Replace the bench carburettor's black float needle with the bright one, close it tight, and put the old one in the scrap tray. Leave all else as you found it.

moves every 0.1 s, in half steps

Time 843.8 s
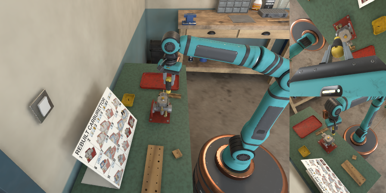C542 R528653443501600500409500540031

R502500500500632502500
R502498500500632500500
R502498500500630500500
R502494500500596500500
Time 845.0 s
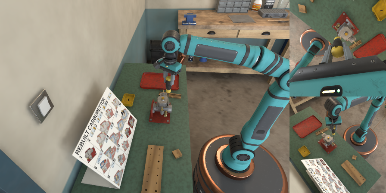C542 R529652443501600500419501559031

R502496500500366502500
R502496500500366500500
R502498500500366500500
R500498500500368500500
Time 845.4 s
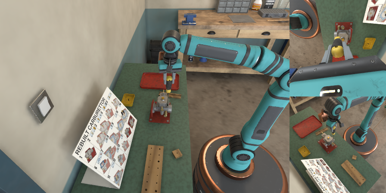C542 R528652444500600501402501482031

R502498500498368500500
R502496500500368500500
R502498500500366500500
R502498500500366500500
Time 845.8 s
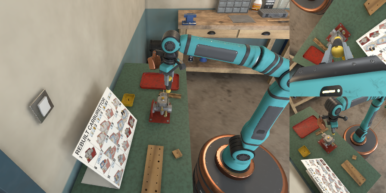C542 R528652444500600501445501417031

R502498500498378500500
R502496500498400500500
R502500500498432500500
R502504500
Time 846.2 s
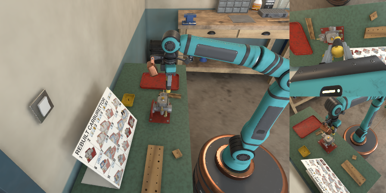C542 R528652443500600500505500400031

R502506500500488500500
hold
hold
hold
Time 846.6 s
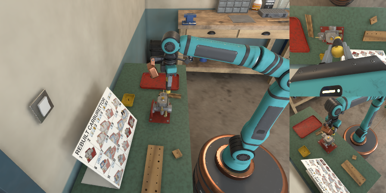C542 R528653444500600500511500401031

R502498500500544500500
R502500500500590500500
R502500500500626500500
R502500500500634500500
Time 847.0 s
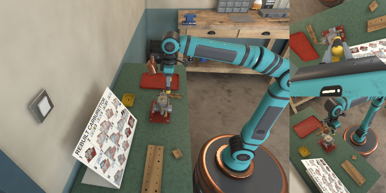C542 R528653444500600500470500405031

R502498500502634500500
R502498500502634500500
R504498500502634500500
R504498500500636502500
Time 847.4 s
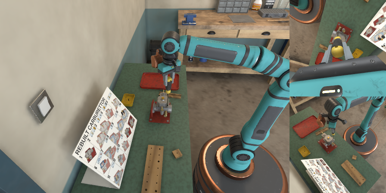C542 R528653444501600500410501456031

R504498500500636502500
R502498500500636500500
R502498500500634500500
R502498498500634500500
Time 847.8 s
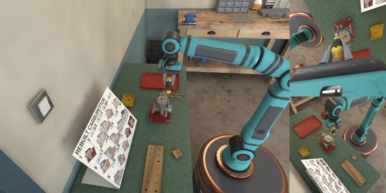C542 R528653444500600500407500536031

R502498498500634500500
R502498498500636500500
R502498500500634500500
R502496500500606500500
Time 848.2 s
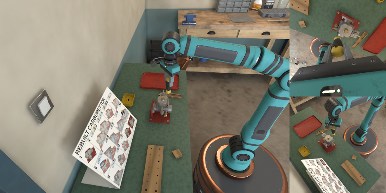C542 R528653443500600500462500593031

R502490500500562500500
R502488500500500500500
R504490500500444500500
R504494500500402502500
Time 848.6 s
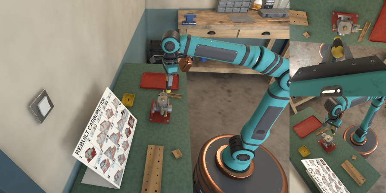C542 R528652443501600500476500597031

R502496500500380500500
R502496500500370500500
R502498500500368500500
R502498500500366500500
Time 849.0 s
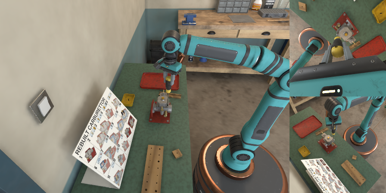C542 R528652444501600500416500555031

R502498500500366500500
R502496500500366500500
R502498500500368500500
R502496500498368500500
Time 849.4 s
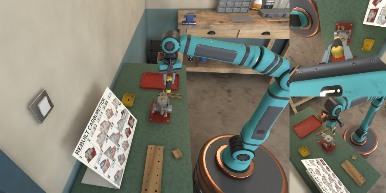C542 R528652444501600501403501478031

R502498500498366500500
R500498500498366500500
R502498500500366502500
R502496500500366502500
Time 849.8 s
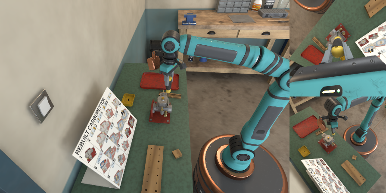C542 R528652444500600500449500414031

R504496500500376500500
R502498500500396500500
R502500500498426498500
R502504500498458500500
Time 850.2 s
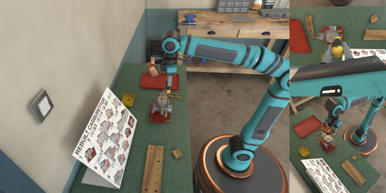C542 R528652444500600501512501401031

R502506500
hold
hold
hold
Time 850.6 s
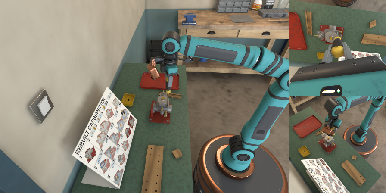C542 R528653444500600500520500402031

R502498500500544500500
R502498500502590500500
R502500500502626500500
R502500500502634500500
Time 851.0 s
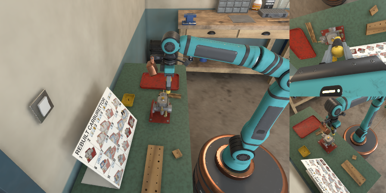C542 R528653444500600500478500402031

R502498500500634500500
R502500500500636500500
R504500500500636500500
R504498500502636500500
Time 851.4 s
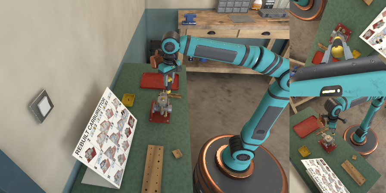C542 R528653444500600500420500440031

R504498500502634500500
R502498500500634500500
R502500500500634500500
R502498500500636500500
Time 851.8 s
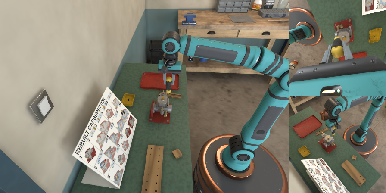C542 R528653444500600500402500518031

R502498498500636500500
R502498498500636500500
R504498498500634500500
R504496500500606500500
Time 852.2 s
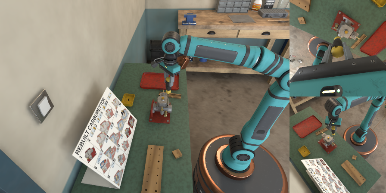C542 R529653443500600500455500589031

R502490500500562500500
R502488500500498500500
R502490500500442500500
R502494500500402500500
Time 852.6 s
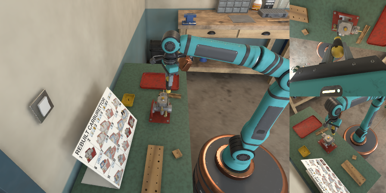C542 R529652443500600500468500595031

R502496500500380500500
R502496500500372500500
R502498500500368500500
R502498500500366500500
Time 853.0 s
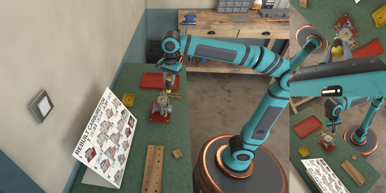C542 R528652444501600500412500548031

R502498500500366500500
R502496500500366500500
R502496500500368500500
R502496500498366500500
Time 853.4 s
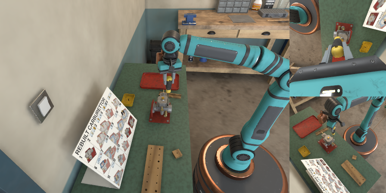C542 R528652444501600501405501469031

R502498500498366500500
R502498500498366500500
R502498500500368500500
R502498500500368500500
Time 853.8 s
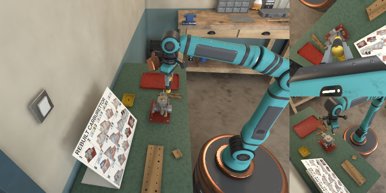C542 R528652444500600500457501410031

R502498500498376500500
R502498500498394500500
R502498500498424500500
R502502500500458500500
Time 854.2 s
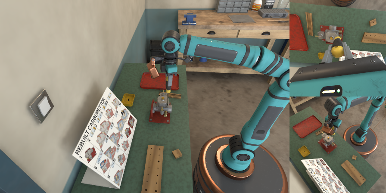C542 R528652444500600500521500402031

R502506500
hold
hold
hold
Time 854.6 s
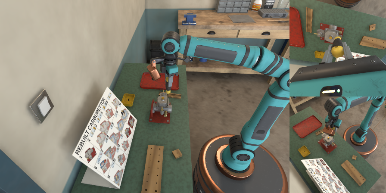C542 R528653444500600500528500404031

R504498498500544500500
R502498500500590500500
R502500500500626500500
R502500500500632500500
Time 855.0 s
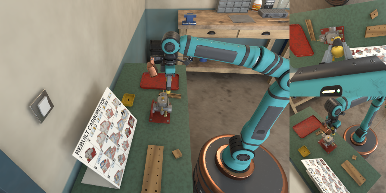C542 R528653444500600500487500401031

R502500500500634500500
R504500500502634500500
R504500500500634500500
R504500500500634500500
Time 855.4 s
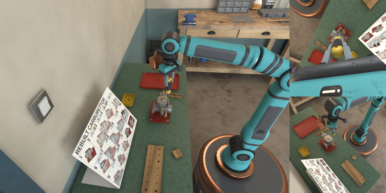C542 R528653444500600500419500441031

R502500500500634500500
R502500498500634500500
R502500498502634500500
R502500498502634500500
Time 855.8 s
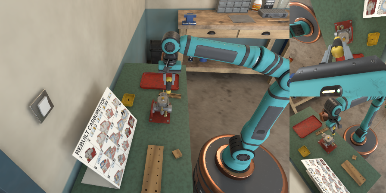C542 R528653444500600500402500518031

R502500500500634500500
R502500500500634500500
R502500500500634500500
R502500498502634500500
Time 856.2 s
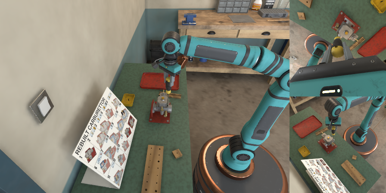C542 R529653443500600500445500584031

R502498500500622500500
R502492500500580500500
R504488500500526500500
R504488500500462500500
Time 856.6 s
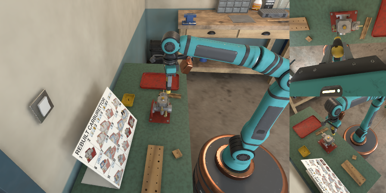C542 R528653443501600500496500600031

R504492500500418500500
R502496502500386500500
R502498500500374500500
R502498500500368502500
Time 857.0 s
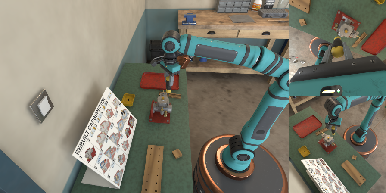C542 R529652444501600500442500581031

R502498500500368502500
R502496500500366500500
R502496500500366500500
R500498500500366500500
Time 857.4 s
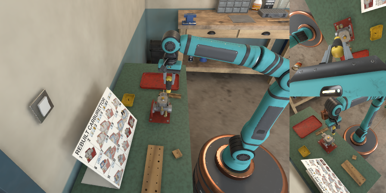C542 R529652444501600500401501514031

R502498500500368500500
R502498500500368500500
R502496500500366500500
R502496500498366500500
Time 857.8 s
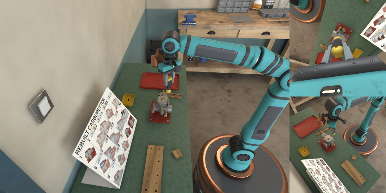C542 R528652444501600501415501447031

R502496500498366500500
R502498498498370500500
R502498498500388500500
R502498500500412500500
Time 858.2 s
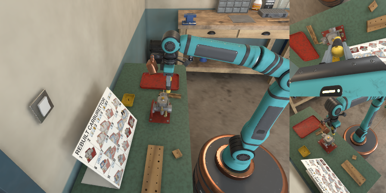C542 R528652443500600500487500401031

R502502500500446500500
R502506500
hold
hold
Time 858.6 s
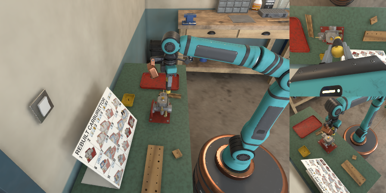C542 R528653443500600500511500401031

R502498500500500500500
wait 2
R502498500500544500500
R502498500500590500500
R502500502500626500500
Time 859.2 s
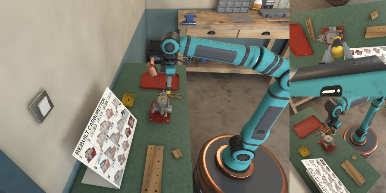C542 R528653443500600500489500401031

R504500500500634500500
R504498500500634502500
R504498500502634500500
R502500500500634500500
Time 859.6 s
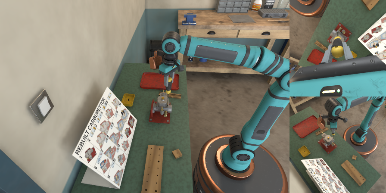C542 R528653444500600500421500439031

R502498500500636500500
R502498500500636500500
R502498500500636500500
R502498500500634500500
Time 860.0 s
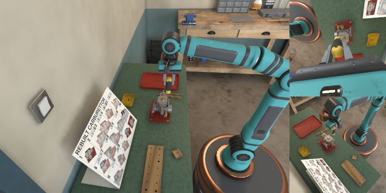C542 R528654444500600500401500516031

R504498498500634500500
R504498498502634500500
R502498498500636500500
R502498500500636500500
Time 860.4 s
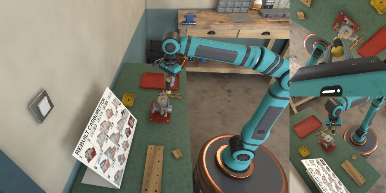C542 R529654443500600501444500583031

R502496500500608500500
R502490500500562500500
R502488500500498500500
R502490500500442500500
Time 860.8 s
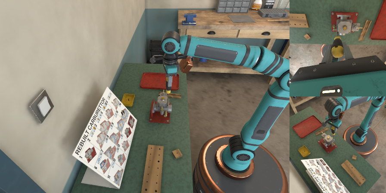C542 R528653443501600500486500599031

R504494500500402500500
R504496500500380500500
R502496500500370500500
R502498500500368500500
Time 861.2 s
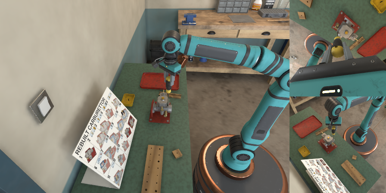C542 R529652443501600500429500570031

R500498500500368500500
R502498500500368500500
R502498500500366500500
R502498500498366500500
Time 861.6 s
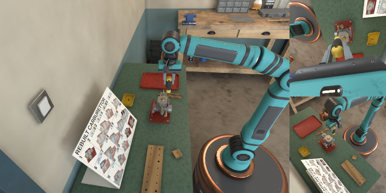C542 R528652444501600501400501498031

R502496500498366500500
R502496500498366500500
R502496500500366502500
R502498500500366502500
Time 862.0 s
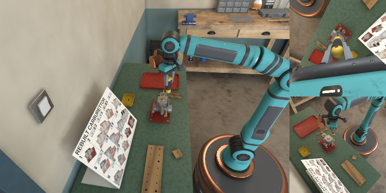C542 R528652444500600500433501426031

R502498500500368500500
R502498500498376500500
R502498500498396498500
R502500500498424500500
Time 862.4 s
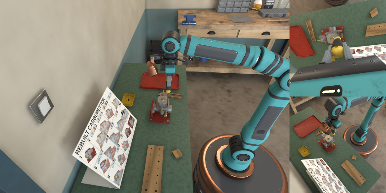C542 R528652444500600500501500400031

R502504500500458500500
R502506498
hold
hold
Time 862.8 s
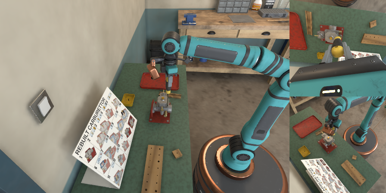C542 R528654443500600500520500402031

hold
R502498502500544500500
R502498502500590500500
R502498502500626500500
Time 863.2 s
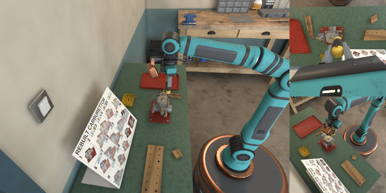C542 R528654443500600500498500400031

R502498500502634500500
R504498500502634500500
R504500500502636500500
R504500500500636500500
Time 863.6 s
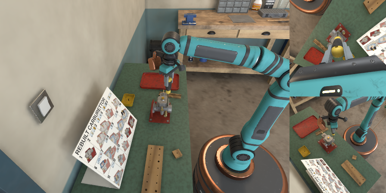C542 R528654444500600500426500432031

R502498500500636500500
R502498500500634500500
R502498500500634500500
R504498500500634500500
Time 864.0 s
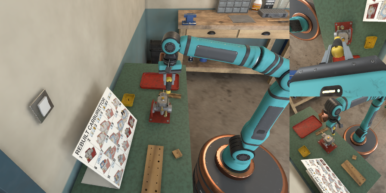C542 R528654444500600500400500507031

R504498500500636500500
R502498498500636500500
R502498498500636500500
R502498498500634500500
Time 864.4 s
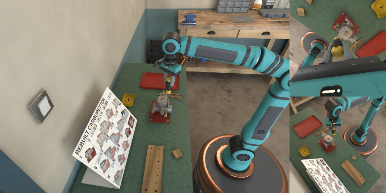C542 R529654444500600501438500578031

R502496500500606500500
R502490500500562500500
R502488500500500500500
R502490500500442500500
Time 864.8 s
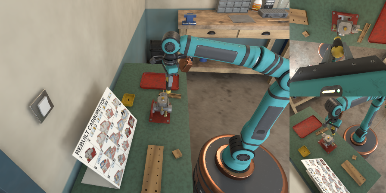C542 R528653443501600501478500598031

R502494500498400500500
R502498500498378500500
R502498502500372500500
R502498500500368500500
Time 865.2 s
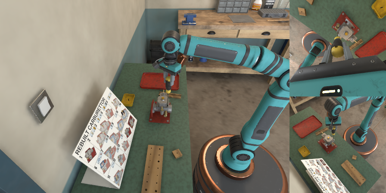C542 R528653444501600500423501564031

R502496500500368500500
R502496500500366500500
R502496500500368502500
R502496500500366502500
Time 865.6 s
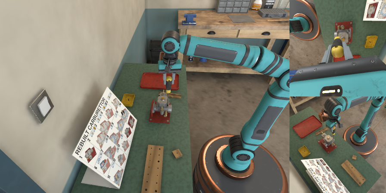C542 R528652444501600500401501489031

R502498500500366500500
R502498500500366500500
R502498500498366500500
R502498498498368500500
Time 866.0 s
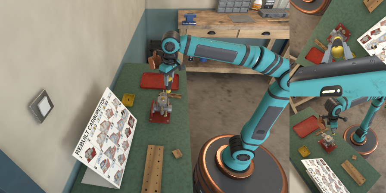C542 R528653444500600501440501420031

R502498500498366500500
R502498498500376500500
R502496500500396500500
R502498500500426500500
